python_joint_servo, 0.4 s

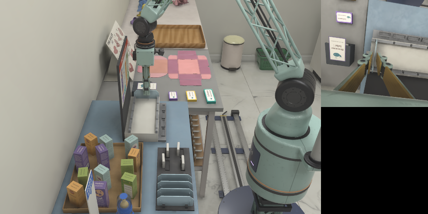R joints 25 32 116 0 33 -25, 639 -282 96, 0 0 -100, 0 100 0, 15. Torso joints 63. Camera 556 1067 914, 1 -83 -56, -100 -1 0
arm.servo_j([0.433, 0.552, 2.019, -0.001, 0.571, -0.428])
arm.gripper.move(0.015)
torso.move(0.063)

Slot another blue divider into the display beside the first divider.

arm.servo_j([0.432, 0.513, 2.003, 0.000, 0.624, -0.429])
